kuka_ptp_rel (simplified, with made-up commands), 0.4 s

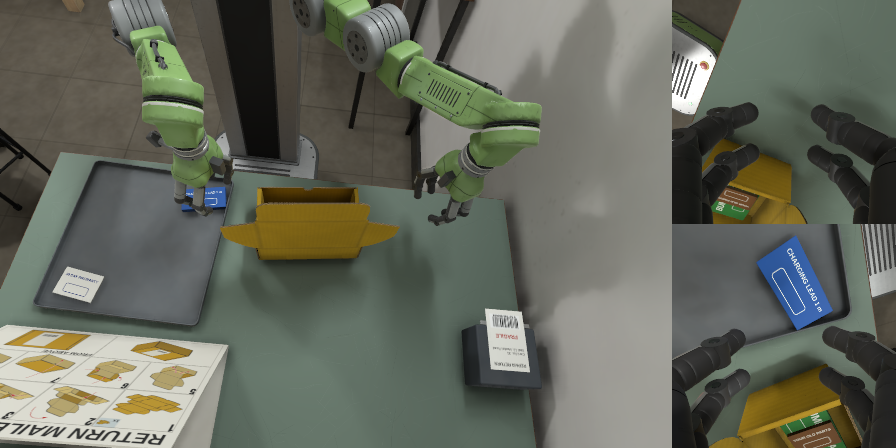R joints -29 -10 85 40 64 -153 -69, 462 16 112, 0 0 -100, -95 31 0, 58, tips 18 -37 146, 18 37 147, -18 37 147, -18 -37 147. L joints 41 1 89 18 127 149 -68, 442 473 124, 2 -14 -99, 86 51 -6, 39, tips 18 28 147, 18 -28 147, -18 -28 147, -18 28 146. Torso joints 675. Base. Camera 825 229 808, -41 6 -91, -7 99 10

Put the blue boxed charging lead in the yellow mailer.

R: PTP_REL {A1 1.31, A2 -5.54, A3 -1.11, A4 6.71, A5 -0.14, A6 0.44, A7 -22.96}
R: GRIP(57.8)
L: PTP_REL {A1 -0.01, A2 -0.04, A3 0.07, A4 -0.01, A5 -0.03, A6 0.03, A7 -0.01}
L: GRIP(40.0)
